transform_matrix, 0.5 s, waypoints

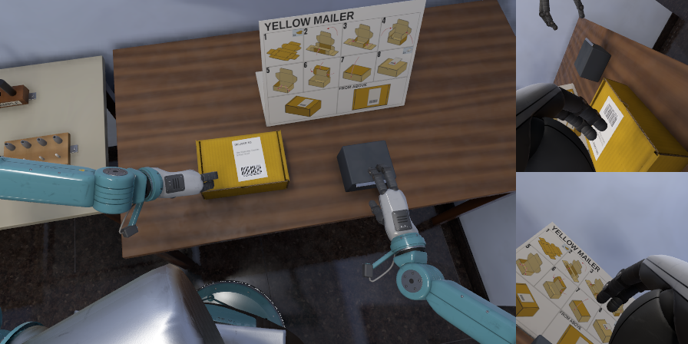R 428 -340 956, 68 16 -72, 70 16 69, 70, tips 15 4 124, 21 89 126, 4 89 125. L 408 76 942, 37 6 -93, -22 98 -3, 70, tips 15 -4 124, 21 -89 125, 4 -89 125. Base. Camera 164 -92 1736, 34 2 -94, 9 -100 1
right matrix: -0.230 0.701 0.675 0.428 0.973 0.164 0.161 -0.340 0.002 0.694 -0.720 0.956; gripper: 0.070; thumb: 0.015 0.004 0.124; index: 0.021 0.089 0.126; middle: 0.004 0.089 0.125
left matrix: -0.903 -0.217 0.370 0.408 -0.212 0.976 0.055 0.076 -0.373 -0.029 -0.927 0.942; gripper: 0.070; thumb: 0.015 -0.004 0.124; index: 0.021 -0.089 0.125; middle: 0.004 -0.089 0.125
base: 0.000 0.000 0.000

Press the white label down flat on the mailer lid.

done
